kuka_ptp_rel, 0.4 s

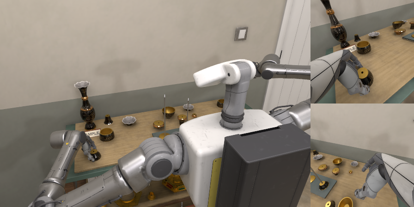R joints 45 107 -37 134 95 -39 61, 530 -323 1036, 0 50 -87, 100 0 0, 41, tips 12 11 134, 16 90 135, 7 47 80, -11 43 71. L joints -7 67 9 119 83 -61 18, 499 449 811, -7 -39 -92, -98 17 0, 38, tips 12 -12 134, 16 -85 135, 7 -47 80, -11 -43 71. Torso joints 605. Base. Camera -466 381 1593, 85 -23 -48, -27 -96 -3

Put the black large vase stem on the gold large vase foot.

R: PTP_REL {A1 -0.02, A2 0.04, A3 -0.01, A4 0.01, A5 0.03, A6 0.05, A7 -0.03}
R: GRIP(41.2)
L: PTP_REL {A1 -0.06, A2 0.40, A3 0.52, A4 0.34, A5 0.39, A6 -0.25, A7 0.38}
L: GRIP(19.4)
L: SET_thumb({thumb_x 1.0, thumb_y -22.0, thumb_z -3.0})
L: SET_index({index_x 1.9, index_y 22.9, index_z -4.1})
L: SET_middle({middle_x 0.0, middle_y 0.0, middle_z -4.4})
L: SET_ring({ring_x 0.3, ring_y 0.3, ring_z -4.5})
